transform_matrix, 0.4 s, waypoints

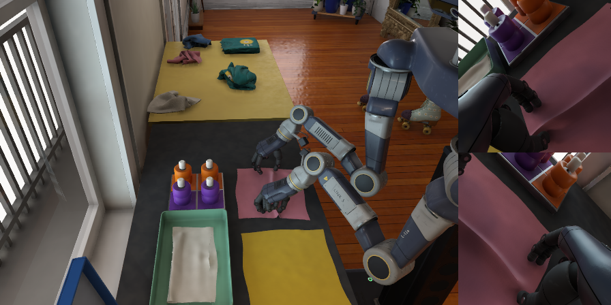R 395 -296 15, 1 0 -100, 99 16 1, 44, tips 15 14 124, 23 72 125, 6 74 124, -10 40 64, -21 39 57. L 403 -96 15, 1 0 -100, -99 14 -1, 37, tips 16 -23 124, 24 -74 125, 6 -75 125, -10 -41 63, -21 -40 56. Base. Camera 579 713 848, -4 -80 -60, -100 5 0
right matrix: -0.157 0.988 0.006 0.395 0.988 0.157 0.001 -0.296 0.000 0.006 -1.000 0.015; gripper: 0.044; thumb: 0.015 0.014 0.124; index: 0.023 0.072 0.125; middle: 0.006 0.074 0.124; ring: -0.010 0.040 0.064; little: -0.021 0.039 0.057
left matrix: -0.141 -0.990 0.013 0.403 -0.990 0.141 -0.003 -0.096 0.001 -0.013 -1.000 0.015; gripper: 0.037; thumb: 0.016 -0.023 0.124; index: 0.024 -0.074 0.125; middle: 0.006 -0.075 0.125; ring: -0.010 -0.041 0.063; little: -0.021 -0.040 0.056
base: 0.000 0.000 0.000

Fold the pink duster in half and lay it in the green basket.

right matrix: -0.157 0.988 0.005 0.397 0.988 0.157 0.002 -0.296 0.001 0.005 -1.000 0.015; gripper: 0.022; thumb: 0.015 0.028 0.123; index: 0.023 0.065 0.124; middle: 0.006 0.066 0.124; ring: -0.010 0.040 0.059; little: -0.020 0.039 0.054
left matrix: -0.142 -0.990 0.012 0.405 -0.990 0.142 -0.003 -0.097 0.001 -0.013 -1.000 0.015; gripper: 0.051; thumb: 0.015 -0.011 0.125; index: 0.024 -0.077 0.126; middle: 0.006 -0.077 0.125; ring: -0.010 -0.041 0.066; little: -0.021 -0.040 0.058
